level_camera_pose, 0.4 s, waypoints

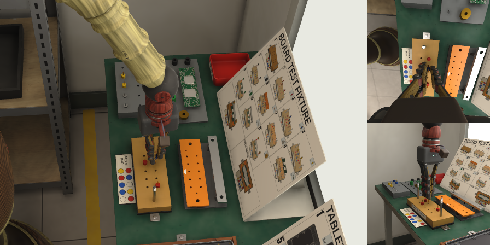R 16 1311 877, -1 100 0, 97 1 23, 9. Camera 1386, 5 80 60, 100 -7 0
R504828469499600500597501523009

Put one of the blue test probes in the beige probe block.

R504829469499600500598501522000
